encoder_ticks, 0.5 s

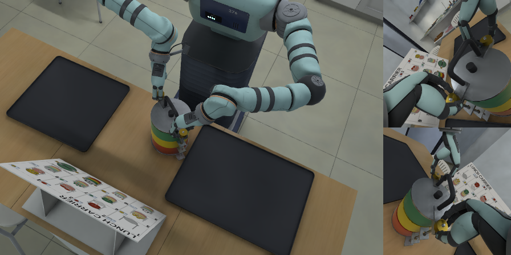R joints 118 62 -87 121 -134 81 -124, 524 -72 183, 0 0 -100, 97 23 0, 18, tips 13 25 104, 20 57 105, 5 54 105. L joints 98 52 -62 85 113 -74 19, 624 60 185, 0 0 -100, -56 83 0, 24, tips 23 -22 103, 20 -59 105, 2 -58 105. Torso joints 135. Base. Camera 1118 222 1125, -48 -13 -87, -40 91 8
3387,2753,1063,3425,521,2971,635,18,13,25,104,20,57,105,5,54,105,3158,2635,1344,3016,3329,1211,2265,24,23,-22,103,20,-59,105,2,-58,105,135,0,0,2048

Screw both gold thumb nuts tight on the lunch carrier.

3402,2732,1051,3421,497,3024,691,3,17,56,90,18,40,99,4,40,99,3159,2636,1343,3022,3327,1212,2271,7,13,-24,104,20,-54,105,5,-54,105,135,0,0,2048
